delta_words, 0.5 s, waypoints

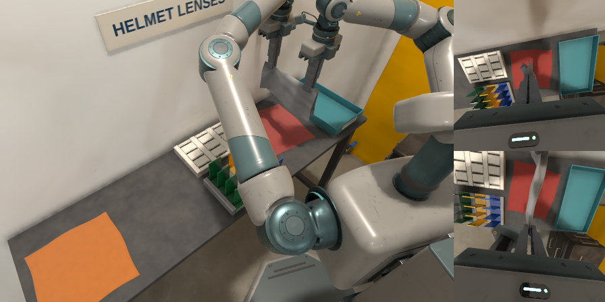R 278 544 750, 0 100 0, 79 0 61, 8. L 170 546 887, 0 100 -1, 79 1 61, 2. Base. Camera 829, 1 76 65, 100 -1 0

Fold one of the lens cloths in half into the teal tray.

R right 0 tipaway 0 close 4 L left 1 tipaway 0 close 1 B559380500
